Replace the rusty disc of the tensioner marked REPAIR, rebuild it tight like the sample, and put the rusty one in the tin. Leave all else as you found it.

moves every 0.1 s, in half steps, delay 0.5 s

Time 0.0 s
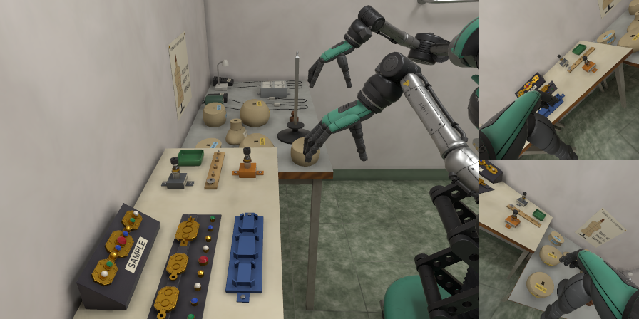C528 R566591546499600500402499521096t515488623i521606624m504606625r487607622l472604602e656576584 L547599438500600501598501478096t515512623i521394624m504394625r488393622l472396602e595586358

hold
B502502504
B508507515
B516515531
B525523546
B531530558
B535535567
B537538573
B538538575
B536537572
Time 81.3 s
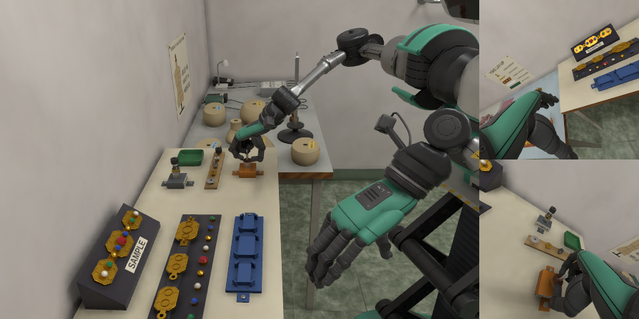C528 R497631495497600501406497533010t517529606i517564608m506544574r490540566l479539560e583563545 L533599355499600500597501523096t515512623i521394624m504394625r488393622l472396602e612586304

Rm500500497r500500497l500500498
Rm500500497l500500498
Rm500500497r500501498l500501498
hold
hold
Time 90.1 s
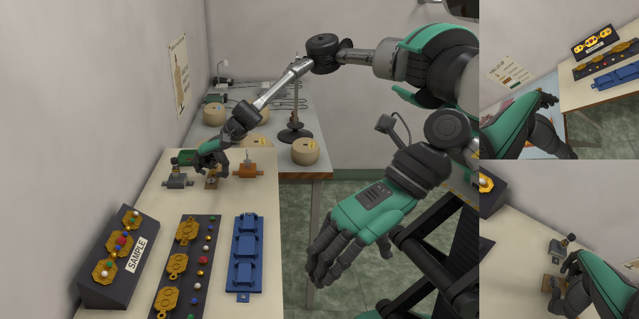C528 R471636479497600502406496534017t517524606i517570608m506544574r490540566l479539560e556564527 L533599355499600500597500523096t515512623i521394624m504394625r488393622l472396602e612586304

Rt500505500i500495500
hold
Ri500495500
Ri500495500
Rt500501500i500495500
Rt500497500i500499500
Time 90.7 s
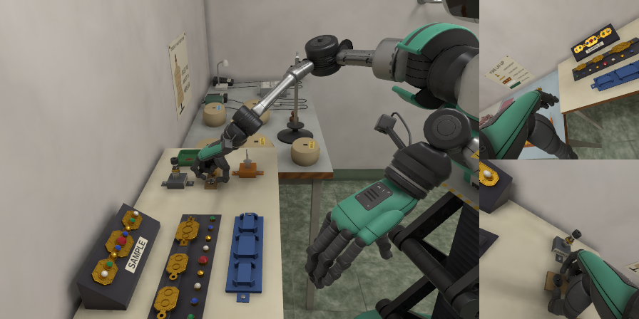C528 R471638479497600501406496533016t517525606i517569608m506544574r490540566l479539560e556565527 L533599355499600500597500523096t515512623i521394624m504394625r488393622l472396602e612586304

Rt500501499i500498499m500500499r500500499l500500499
Rt500501499i500498498m500500497r500500497l500500497
Rt501503499i501496498
Rt500503499m500500497r500500497
Rm500500497r500500497l501501498
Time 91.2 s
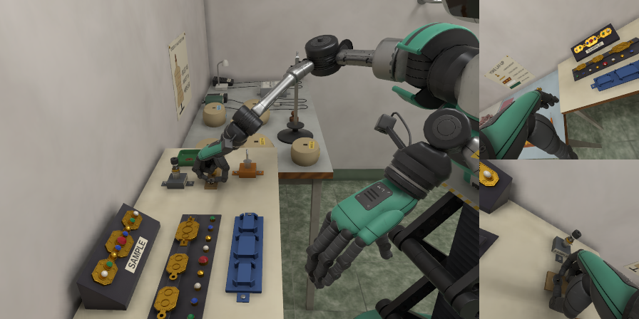C528 R471638479497600501406496533010t517528607i518563608m506544574r490540566l479539560e556565527 L533599355499600500597501523096t515512623i521394624m504394625r488393622l472396602e612586304

Rm500500497l501501498
Rm500500497r500501498l500501498
hold
hold
Rm500500499r499501499l500500499
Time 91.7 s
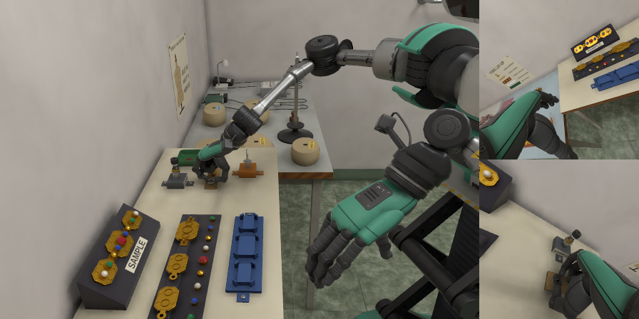C528 R471638479497600501406496533010t518529607i518563608m507544570r490540562l479539556e556565527 L533599355499600500597501523096t515512623i521394624m504394625r488393622l472396602e612586304

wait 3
R500496502
R500484502
R500466502
R509444507
R522430513
R542430524
R556440534
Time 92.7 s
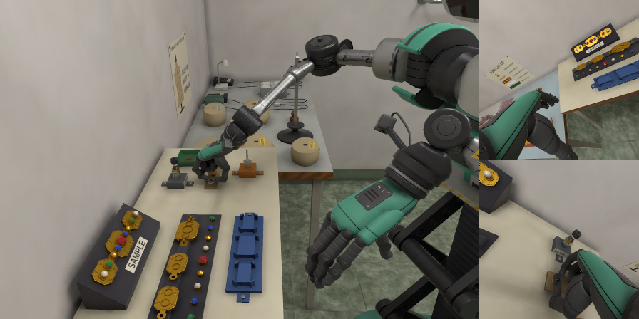C528 R471638479497600501406497533010t518529607i518563608m507544566r490541559l478540554e556564527 L533599355499600500597500523096t515512623i521394624m504394625r488393622l472396602e612586304

R567460542
R574482545
R572496545
R565500540
R551502530
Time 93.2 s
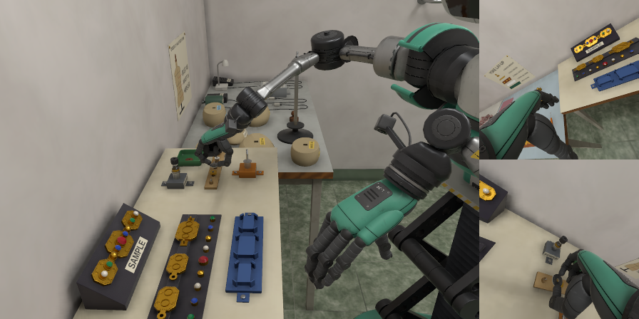C528 R477623483496600501406496533010t518529607i518563608m507544566r490541559l478540554e565561535 L533599355499600500597500523096t515512623i521394624m504394625r488393622l472396602e612586304

R536504521
R518504509
hold
hold
hold
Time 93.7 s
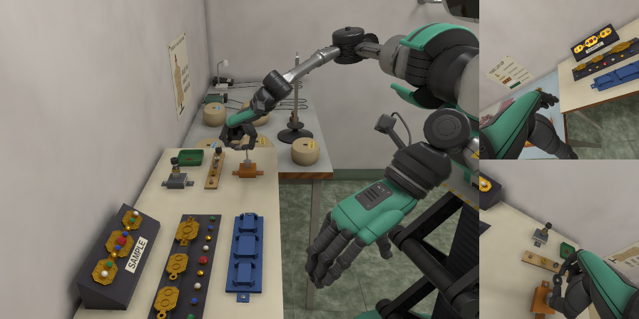C528 R494620493496600501406496533010t518529607i518563608m507544566r490541559l478540554e582562544 L533599355499600500597500523096t515512623i521394624m504394625r488393622l472396602e612586304

R500500502
R500502502
R500506500
R500510500
R500510500
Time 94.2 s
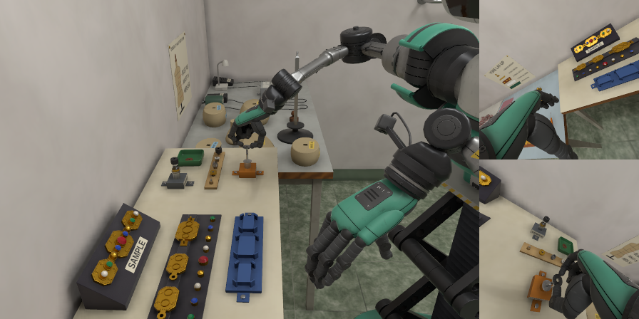C528 R497620495497600501406496533010t518529607i518563608m507544566r490541559l478540554e584562545 L533599355499600500597500523096t515512623i521394624m504394625r488393622l472396602e612586304

R500510500
R500510500
R502510500
R502510500
R500512500
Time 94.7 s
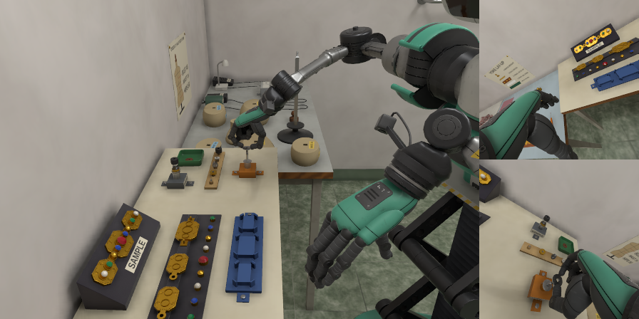C528 R497622495497600501406496533010t518529607i518563608m507544566r490541559l478540554e584562545 L533599355499600500597501523096t515512623i521394624m504394625r488393622l472396602e612586304

R500512500
R500510500
R500510500
R500510500
R500512500
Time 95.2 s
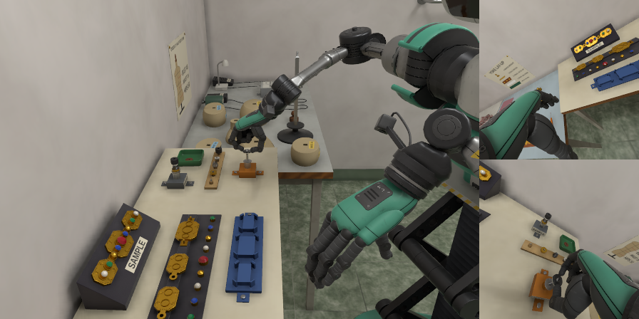C528 R497625495497600501406496533010t518529607i518563608m507544566r490541559l478540554e584562545 L533599355499600500597500523096t515512623i521394624m504394625r488393622l472396602e612586304

R500510500
R500510500
R500510500i500496499
R500512500
R500510500
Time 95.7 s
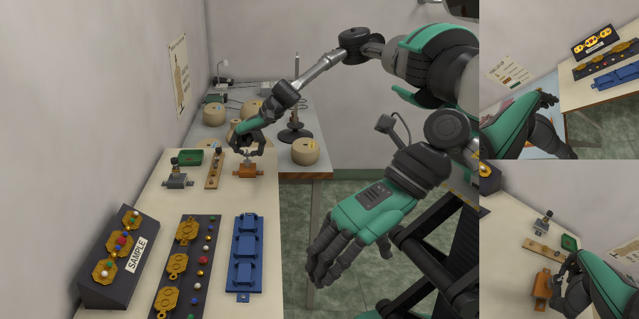C528 R497627495497600501406496533010t518529607i518563608m507544566r490541559l478540554e583563545 L533599355499600500597500523096t515512623i521394624m504394625r488393622l472396602e612586304

R500508500
hold
hold
Ri500497499
Rt500501500i500499500
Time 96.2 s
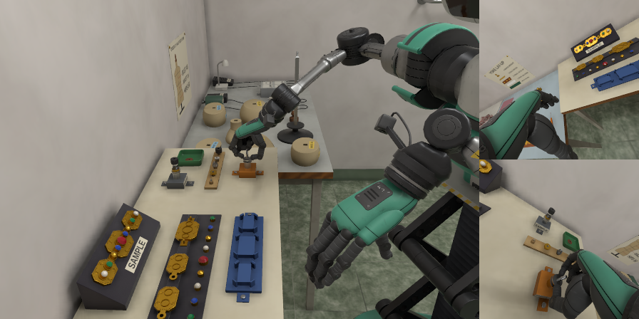C528 R497631495497600501406496533009t518529607i518563609m507544566r490541559l478540554e583563545 L533599355499600500597501523096t515512623i521394624m504394625r488393622l472396602e612586304

Rt500499500i500501500
Rt500498500
Rt500497500i500503500
Rt500497500i500503500
Rt499494500i499507500m500500503r500500502l500500502
Ri499506499m500500505r500499504l500500503
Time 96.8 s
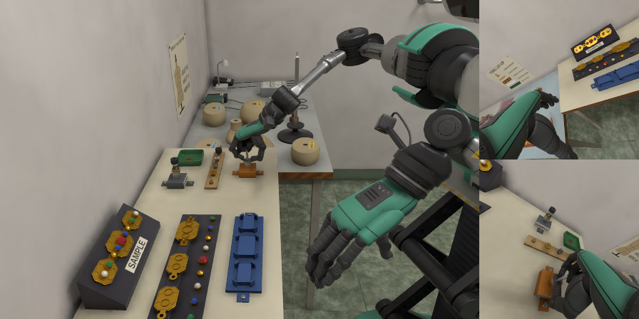C528 R497631495497600501406496533009t518529607i518563609m507544566r490541559l478540554e582563545 L533599355499600500597501523096t515512623i521394624m504394625r488393622l472396602e612586304

Rm500500506r500499505
Rr500499504
Rm500500503r500500502l500500502
Rr500500502
R502496500
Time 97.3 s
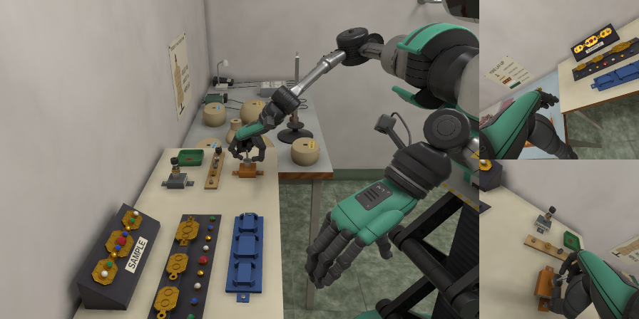C528 R497631495497600501406496533018t517523607i517569609m507544568r490541560l478540555e582563545 L533599355499600500597500523096t515512623i521394624m504394625r488393622l472396602e612586304

R500484500
R500468500500500498500l501499501
R500452500497500496500
R500444500497500496500
R498452502499500496500
R500466500499500496500
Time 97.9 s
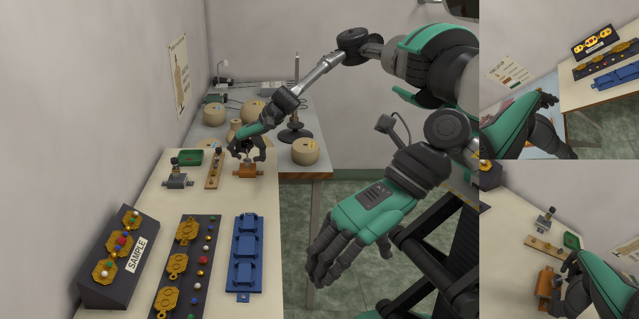C528 R497631495497600501406496533021t517521607i517572608m507543574r490540566l478540558e583563545 L533599355499600500597500523096t515512623i521394624m504394625r488393622l472396602e612586304

R500484500
hold
hold
hold
Rt500500501i500501502
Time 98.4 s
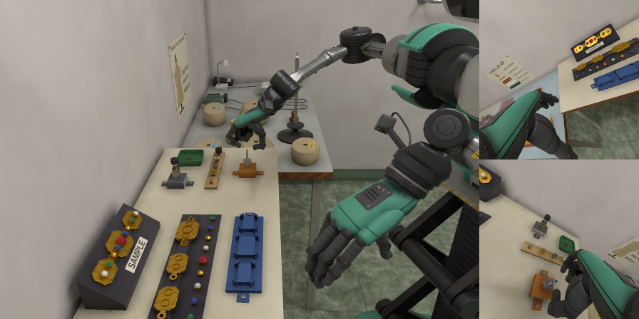C528 R497620495499600500405499533021t517521607i517572608m507543574r490540566l478539559e584562545 L533599355499600500597501523096t515512623i521394624m504394625r488393622l472396602e612586304

Rt501495508i499508510
Rt501484516i498520517
Rt501473515i499527513
Rt498472508i500521506
Rt499483501
Rt498493499i500505499
Rt499497499i500503499
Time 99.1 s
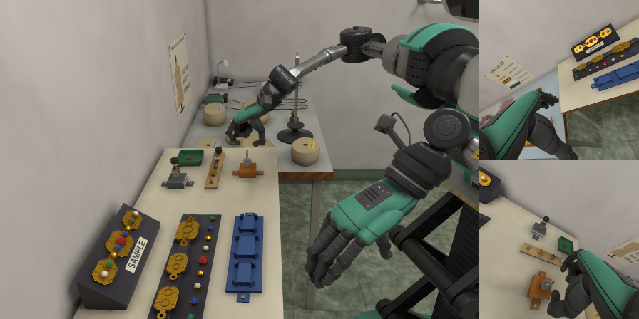C528 R497619495500600500406500533032t518515616i515582619m507543574r490540566l479539559e584562545 L533599355499600500597500523096t515512623i521394624m504394625r488393622l472396602e612586304

hold
hold
hold
hold
hold
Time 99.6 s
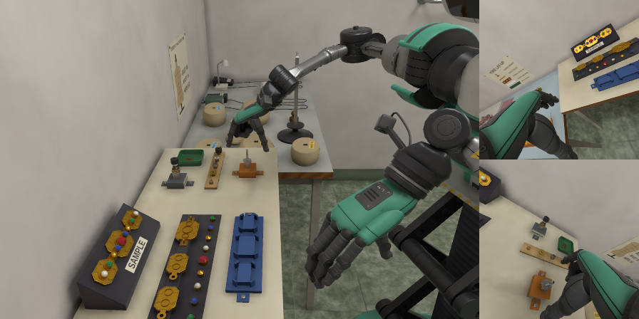C528 R497619495500600500406500533070t516489623i515605624m507544574r490540566l479539559e584562545 L533599355499600500597500523096t515512623i521394624m504394625r488393622l472396602e612586304

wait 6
R500494500t500511502i500490502
R500488500t500516502i500484502
R498482500t500517501i500484501
R496482499t499512500i500489500
R489486498t499511500i500489500
R481492495t500513500i500488500
R471498495t500514500i500489500
R464500492i500489500
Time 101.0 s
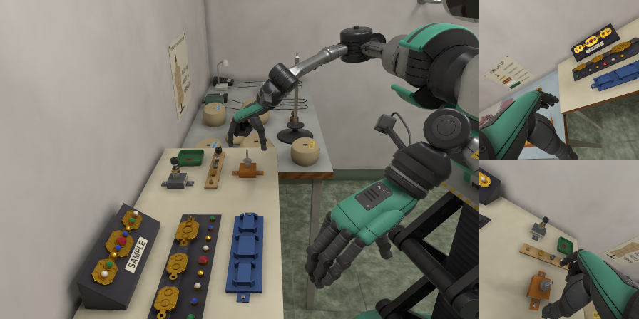C528 R497617495500600500406500533050t516502625i515591626m507543574r490540566l479539559e584562545 L533599355499600500597500523096t515512623i521394624m504394625r488393622l472396602e612586304

R458500491t500507500i500495500
R454500489t500501500i500496500e459490482
R452502489t500498500
R450502490t500503499i500493499m500500499r500500499l500500499
R454514491t500502500i500499500m499500500r501500500l500500501
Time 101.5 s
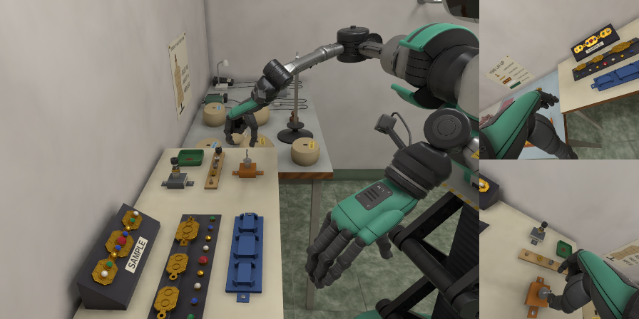C528 R492615494500600500406500533023t515520624i515574626m507543574r490540566l479539559e579561543 L533599355499600500597501523096t515512623i521394624m504394625r488393622l472396602e612586304

R456522491t500504499i500497499r500500499l501500500
R462534492t500500501i500503500m500500501r500500501l501500501
R467542493
R475548496t500499500
R485550496
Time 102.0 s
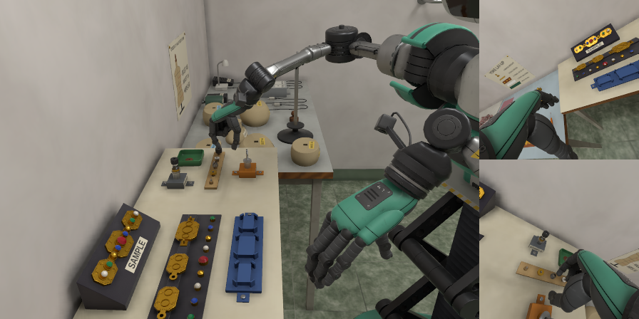C528 R480616491500600500405500533017t515523624i515567625m506543573r490540566l478539559e569560538 L533599355499600500597501523096t515512623i521394624m504394625r488393622l472396602e612586304

R494546499
R498542500
R500532500
R502520500
R502508500
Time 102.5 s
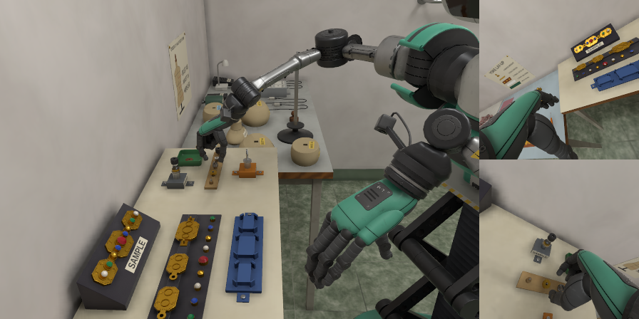C528 R472627490500600500405500533018t515524624i515570625m506543574r490540567l479539560e562562533 L533599355499600500597500523096t515512623i521394624m504394625r488393622l472396602e612586304

hold
R500500500
hold
hold
R500502500t500504500i500496500
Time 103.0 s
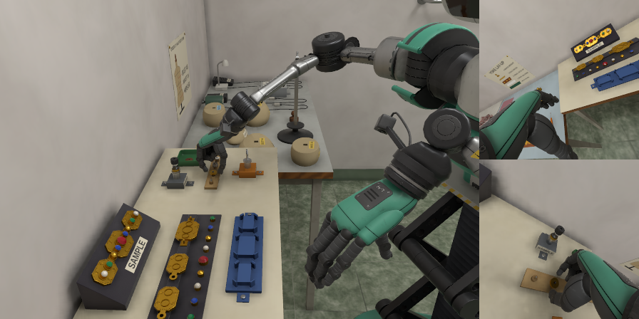C528 R472634490500600500406500533018t515524624i515570625m506543574r490540567l479539560e561563532 L533599355499600500597500523096t515512623i521394624m504394625r488393622l472396602e612586304

R502504500
Rt500504500i500496500
Rt500503500i500496500
Rt500503500i500496500
Rt500503500i500496500
Rt500503500i500496500
Rt500501500
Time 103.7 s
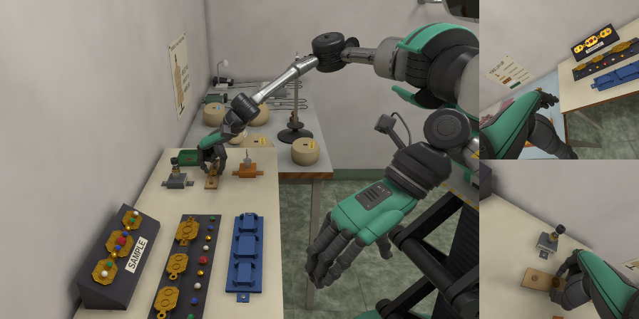C528 R472635490500600500406500533013t515527624i515567625m506543574r490540567l479539560e561564532 L533599355499600500597500523096t515512623i521394624m504394625r488393622l472396602e612586304

Rt500503499i500496499m500500499r500500499l500500499
Rt500505499i500495498m500500497r500500497l500500497
Rt500507498i501494498
Rm500500497r500500497
Rm500500497r500500497l500500498
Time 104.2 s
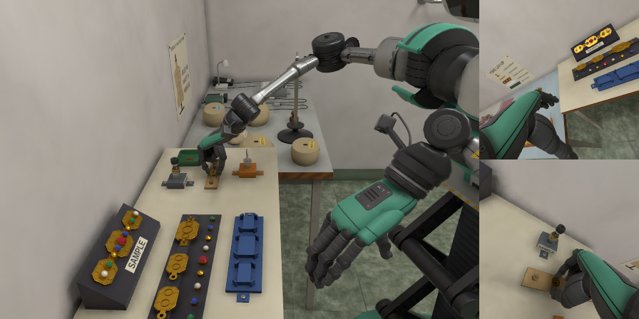C528 R472635490500600500406500533008t515530624i515563626m506543574r490540567l479539560e561564532 L533599355499600500597500523096t515512623i521394624m504394625r488393622l472396602e612586304

Rt501505499m500500497r500500497l500500498
R498498500m500500497l500500498
R498490500
R498474498t500506499m500500498r500501499l500501498
R504454501
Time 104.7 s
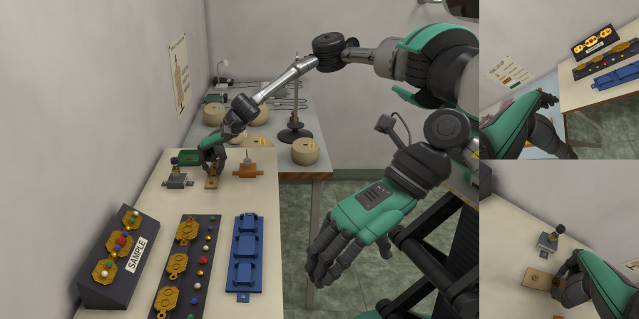C528 R472635490500600500406500533007t515531624i516562625m507544570r490540563l479540556e561564532 L533599355499600500597500523096t515512623i521394624m504394625r488393622l472396602e612586304

R514434502
R531424505r500501499
R550424508
R563440512
R571464515
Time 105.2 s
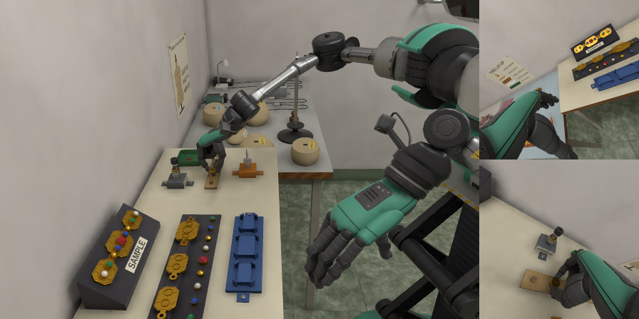C528 R472630490500600500406500533007t515530624i516561625m507544567r490541560l478540554e562563533 L533599355499600500597500523096t515512623i521394624m504394625r488393622l472396602e612586304

R571486515
R569500513
R556508511
R542518508
R525518504
